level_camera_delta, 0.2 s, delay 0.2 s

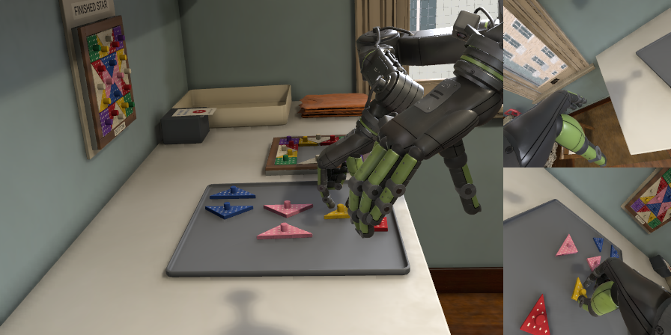R 131 432 1001, 0 100 0, -98 0 21, 8, tips 15 30 124, 15 63 125, 6 43 74, -10 40 66, -21 39 60. L 149 252 550, 0 100 0, 99 0 11, 96, tips 15 12 123, 21 -106 124, 4 -106 125, -13 -107 122, -28 -104 102. Base. Camera 1223, -3 33 94, 100 8 0

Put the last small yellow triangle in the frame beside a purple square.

R500503500500500500492t500506500i501492500m500500499r500500500l500500500 L500500500500500500500
